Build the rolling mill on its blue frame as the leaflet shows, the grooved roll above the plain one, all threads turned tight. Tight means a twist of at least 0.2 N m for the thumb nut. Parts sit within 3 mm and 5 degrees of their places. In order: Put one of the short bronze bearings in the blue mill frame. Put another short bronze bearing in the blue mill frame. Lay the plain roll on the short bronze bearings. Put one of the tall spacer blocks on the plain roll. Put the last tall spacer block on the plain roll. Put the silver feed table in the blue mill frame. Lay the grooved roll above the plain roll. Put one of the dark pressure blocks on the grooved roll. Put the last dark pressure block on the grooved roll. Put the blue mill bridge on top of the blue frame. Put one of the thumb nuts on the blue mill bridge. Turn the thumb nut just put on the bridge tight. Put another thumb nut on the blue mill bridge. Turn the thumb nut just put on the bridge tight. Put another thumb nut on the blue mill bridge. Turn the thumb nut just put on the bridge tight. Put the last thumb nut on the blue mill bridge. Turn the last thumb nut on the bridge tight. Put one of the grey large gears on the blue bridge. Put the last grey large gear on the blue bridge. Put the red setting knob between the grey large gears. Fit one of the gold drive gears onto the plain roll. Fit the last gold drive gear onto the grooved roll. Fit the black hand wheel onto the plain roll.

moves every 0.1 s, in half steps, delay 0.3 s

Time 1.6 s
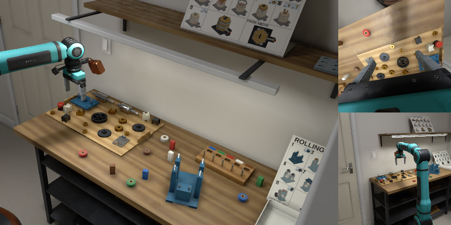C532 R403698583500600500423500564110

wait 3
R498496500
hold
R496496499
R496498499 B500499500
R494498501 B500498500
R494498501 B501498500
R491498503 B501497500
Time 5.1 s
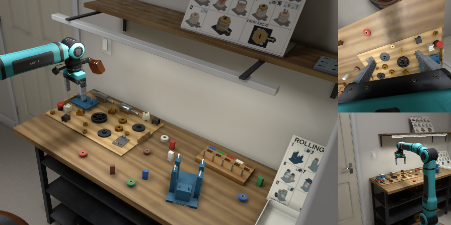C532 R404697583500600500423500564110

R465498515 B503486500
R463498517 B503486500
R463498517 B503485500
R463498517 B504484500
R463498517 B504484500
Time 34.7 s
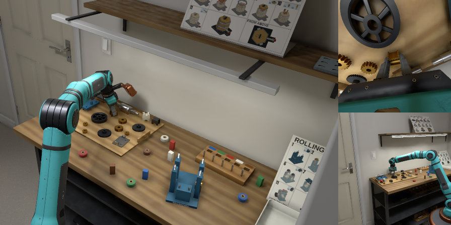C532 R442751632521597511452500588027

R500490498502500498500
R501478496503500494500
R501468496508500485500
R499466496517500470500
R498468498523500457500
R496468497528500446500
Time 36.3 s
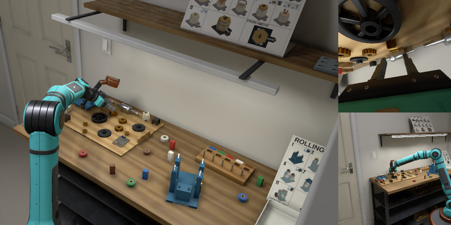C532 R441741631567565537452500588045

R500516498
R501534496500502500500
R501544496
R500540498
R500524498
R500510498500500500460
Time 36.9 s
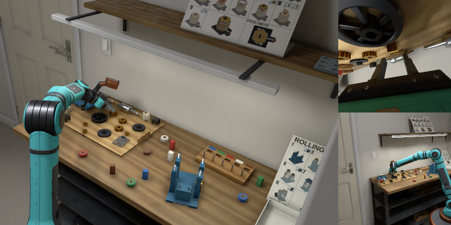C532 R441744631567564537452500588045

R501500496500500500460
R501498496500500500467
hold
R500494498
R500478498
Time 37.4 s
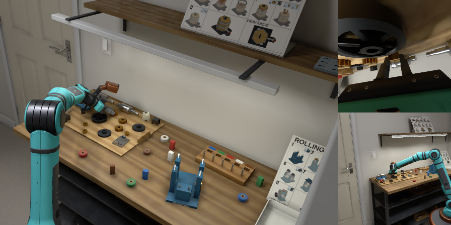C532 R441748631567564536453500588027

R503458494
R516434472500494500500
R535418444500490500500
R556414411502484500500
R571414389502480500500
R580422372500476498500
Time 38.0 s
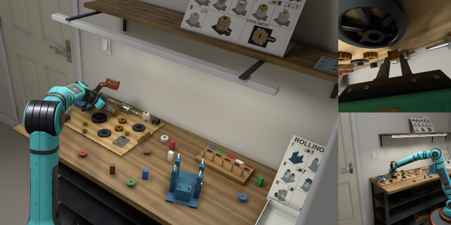C532 R442742629567565537451500587027

R583426367500476498500
R585436361500476498500
R588442359500476500500
R588450357500474500500
R588452355500474500500
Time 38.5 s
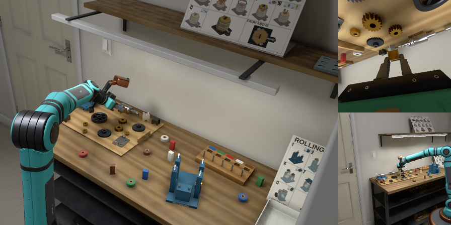C532 R457726607561564547439500579027

R588456355500474500500
R588456357500474500500
R585458361502476498500
R582458369502476498500
R580462372500478498500
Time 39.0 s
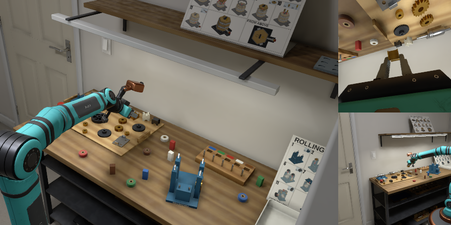C532 R476717578550565557425500566027

R577462374500478498500
R575464376500478498500
R575462376500478498500
R575464376500476498500
R577470374500476498500
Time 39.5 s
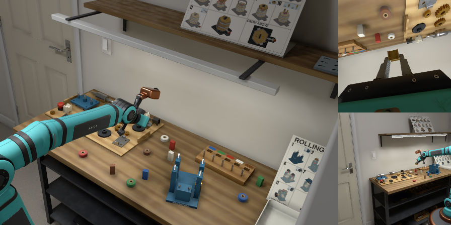C532 R493710552540564565415499553027

R577476374500476498500
R578484372500476498500
R580492368500476500500
R578500370498476500500
R575506378498478500500
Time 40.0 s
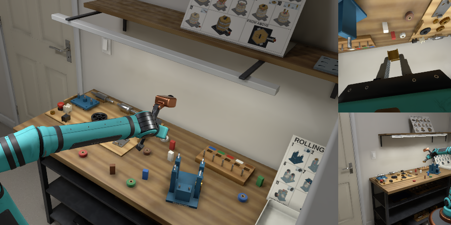C532 R509704526529564571408500538027

R559518404498482500500
R535532439
R517534470
R503524490
hold
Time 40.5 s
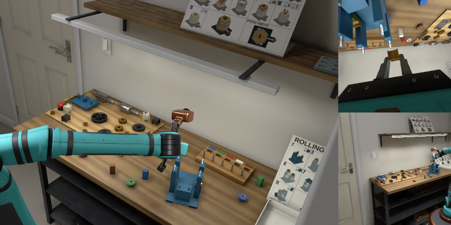C532 R524705503518564575403500524027

hold
hold
hold
hold
hold
R496498499
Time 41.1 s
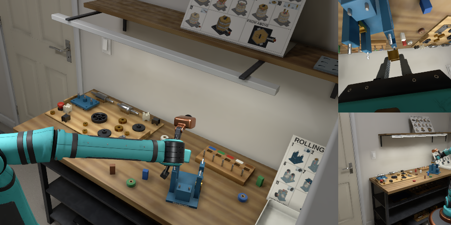C532 R525709501517564575403500523027

R496498501
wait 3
R498510498
R498522498
R498536498
R498540498
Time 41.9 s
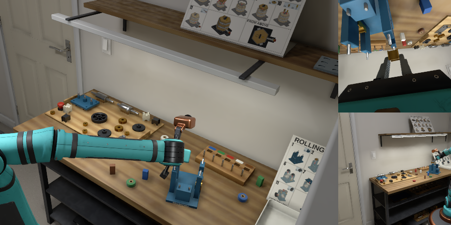C532 R525709501517564575403500523027

R496536497
R496530499
R496530499
R496538499
R496550499
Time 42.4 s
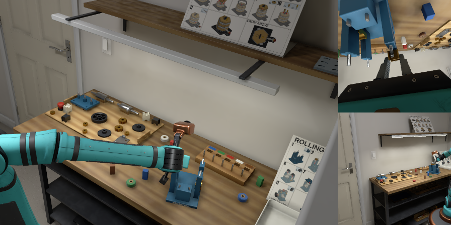C532 R525717501517564575403500523027

R494556499
R494562499
R494566499
R494568499
R494568499
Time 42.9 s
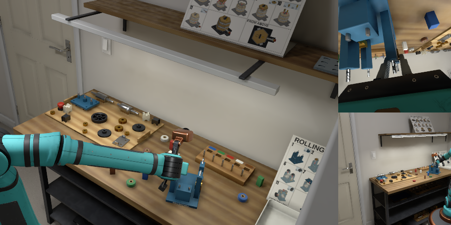C532 R525726501518564575403500523027

R494556499
R494542499
R494522499
hold
hold
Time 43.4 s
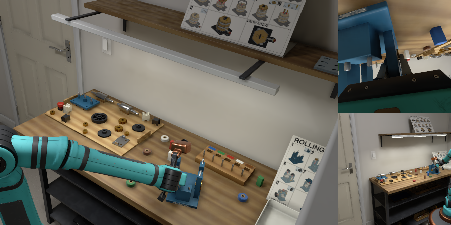C532 R525740501518564575403500523027

hold
R498496500500500500500
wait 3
R498498500500500500510
R498498500500500500508
hold
hold
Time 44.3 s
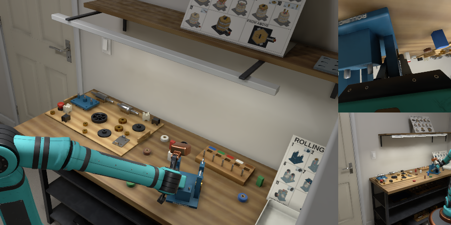C532 R525742501518564575403500523027

R496490499
R496474499
R494448499
R496420499
R496396499
R498384500
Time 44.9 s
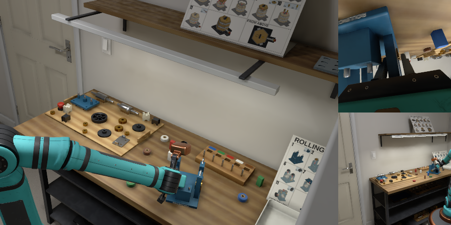C532 R525741501518564575403500523035

R493382509500498500500
R477388529496494501500
R459404561492488501500
R435432597486482502500
R419458625484476502500
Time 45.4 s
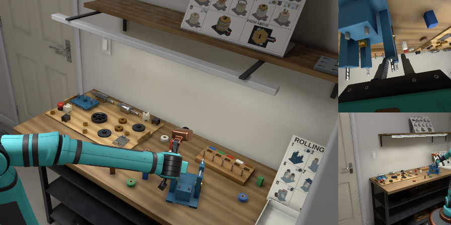C532 R525721501518564574403500523035

R408476640480474501500
R406486646480472499525
R403494647480472499500
R403500647480472497500
R403506647480472497500
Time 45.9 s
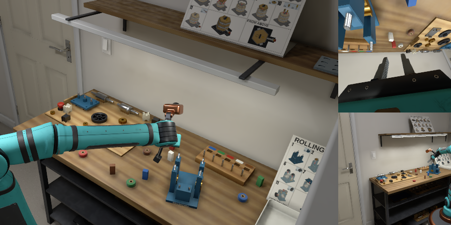C532 R512708520508572569401501511035

R403512647481470495500
R403514647481470495500
R403518647481470495500
R406518646481472495500
R406520646483472493500
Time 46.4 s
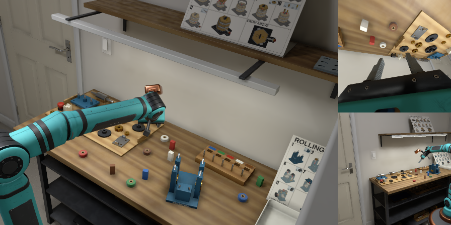C532 R493708550498582558400504491060

R406520646483470491500
R405520648483470491500
R407520648483470489500
R409520646483472489500
R409518646483472489500
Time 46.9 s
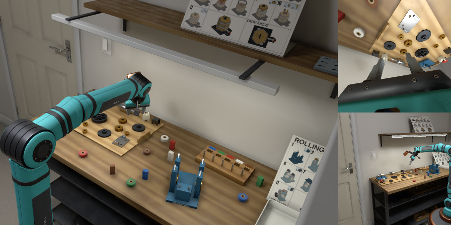C532 R474712580492589544405506471060

R409518646484470487500
R409520646484470487500
R412522645484470485500
R412524645486472486500
R414528643488472486500
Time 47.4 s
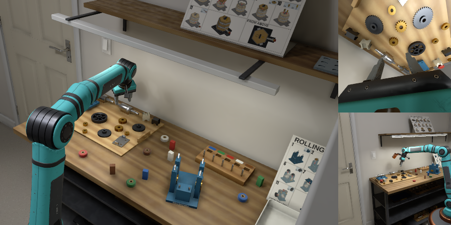C532 R455716610492595531413509451060

R414534643488472484500
R416540641488472484500
R414546641488470484500
R419548636490472484500
R427550623492474485500
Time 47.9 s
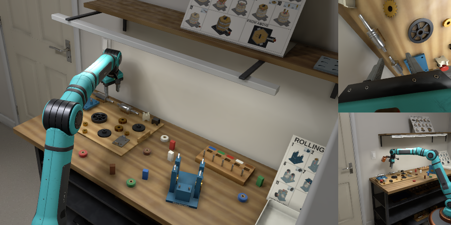C532 R437722640498598519426511433060

R441550598494480487500
R463550561
R483544530499494496500
R495526507
hold
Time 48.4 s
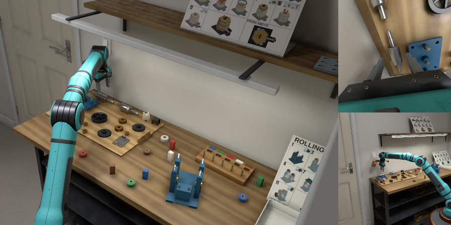C532 R421732666506599512442513420060

hold
R500498498
hold
hold
hold
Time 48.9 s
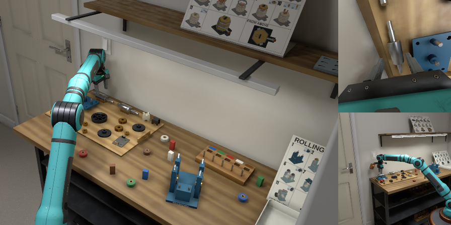C532 R419738670508599511444513418060

hold
R503494496
hold
hold
R501496496
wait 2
R501512496
R501528496
R501546496
R500554498
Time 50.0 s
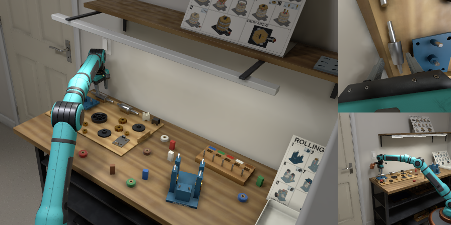C532 R419738670508599511444513418060

R500548498
R500536498
R500520498
R501508496502500500460
R501500496502500500460
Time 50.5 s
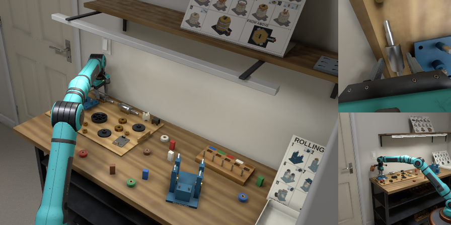C532 R419747670508599511444513418060

R501496496500500500460
R499496496500500500490
R499492496500500500490
R498478498500500500490
R503458492
R516436472500498500500
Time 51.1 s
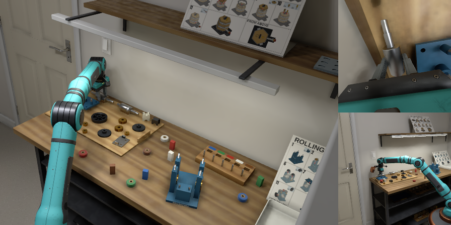C532 R419750670508599512444514418042

R535420444500496500500
R558412412500494502500
R573416388498492502500
R586424371498490502500
R589432366498490502500
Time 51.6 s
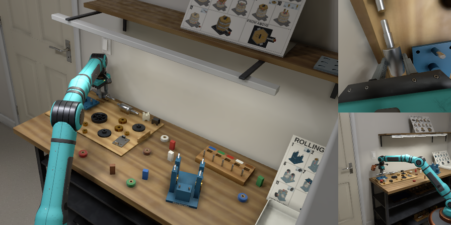C532 R422742666507599511445513417042

R591436364496490501500
R591438362496490501500
R592442360496490501500
R592446360496490501500
R592448360496488501500
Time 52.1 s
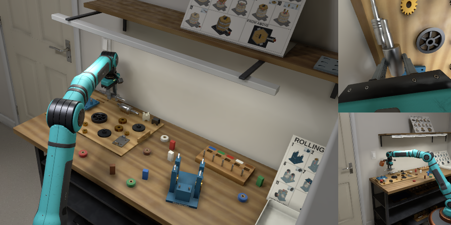C532 R440729640505599510451511414042

R594450360496488501500
R594452358496488501500
R594452358496490501500
R594452358496490501500
R594452358496490501500
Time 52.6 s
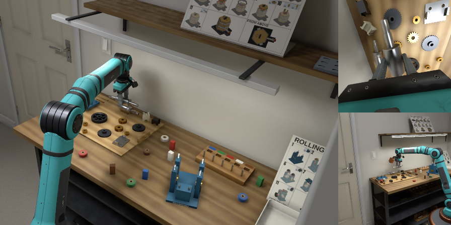C532 R459720613503600508458508410042

R594452358496488501500
R594452358496488501500
R594454358494488501500
R596454361494490501500
R596456361494490501500
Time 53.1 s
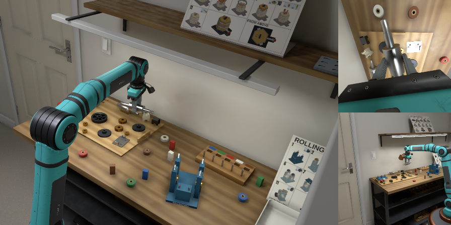C532 R478712584501600505466505406042

R596458359496490501500
R596464357496490499500
R596472357496492499500
R596482357496494499500
R596490359496496499500
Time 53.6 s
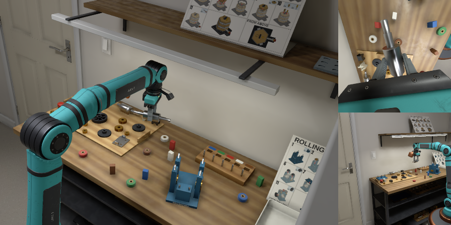C532 R498705556500600502473502404042

R596500357
R596508359498498500500
R596516359
R594518360
R586522371
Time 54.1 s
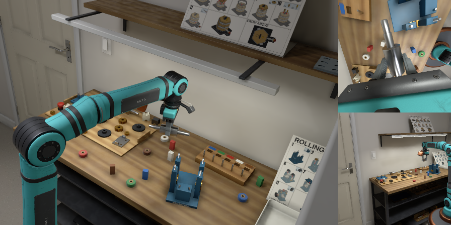C532 R518704528500600501477501403042

R575524388
R552530423
R529534456
R511526481
hold
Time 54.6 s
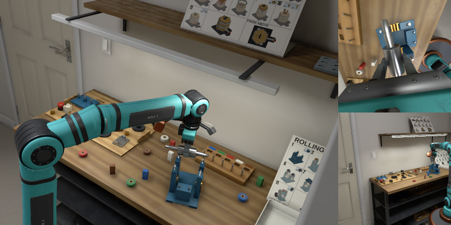C532 R536709502499600501478501403042

hold
hold
hold
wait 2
R495492503
R493492503
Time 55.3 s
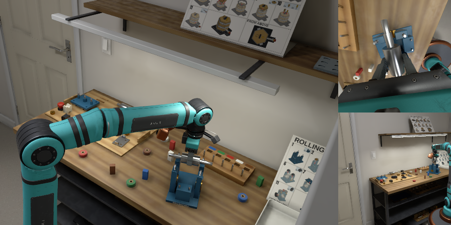C532 R538715498500600500477500403042

hold
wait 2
R498504500
R498520500502500502500
R498540500501500506500
R498552500502500510500
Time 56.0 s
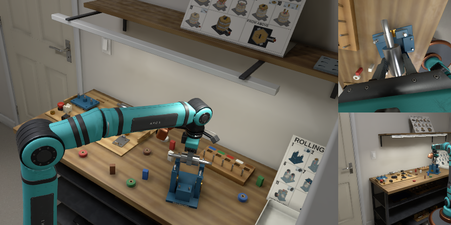C532 R538715499500600500477500403042

R498564500502500512500
R498572500502500512500
R498570500502500512500
R496562499502500510500
R496542499
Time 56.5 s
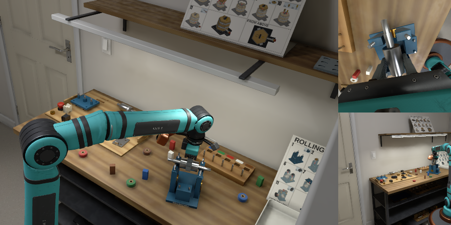C532 R538724499495600501477500403042

R496526499501500504500
R500510498
R502502498
R502498498499500496500
R500496500499500492500
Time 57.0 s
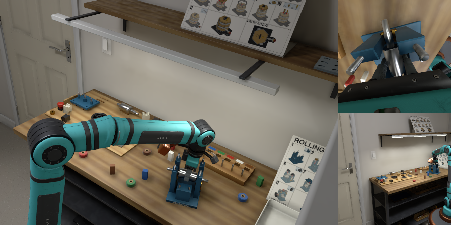C532 R538737499488599503477500403042

R498496500496500485500
R496498499497500481500
R494502501496500483500
R494504501498500488500
R494506501
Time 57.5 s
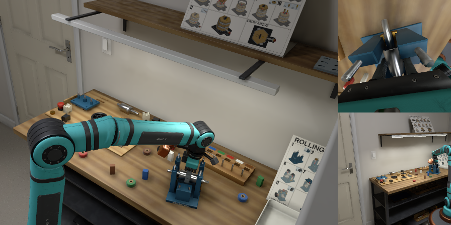C532 R539739499491600502477500403042

R496508499
hold
hold
hold
hold
